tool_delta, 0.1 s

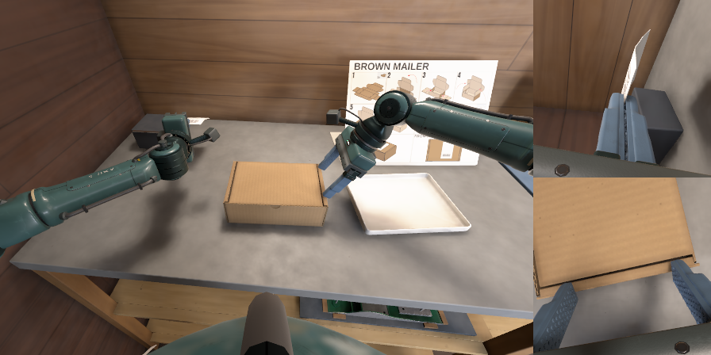R 145 391 416, -47 88 3, 6 0 100, 88. L -220 327 564, -13 17 98, 1 99 -17, 0. Base. Head 0 43. Camera 476, 0 68 73, 100 0 0

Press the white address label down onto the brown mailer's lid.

R506500493497494500499 L544508464500498500501 B500500500
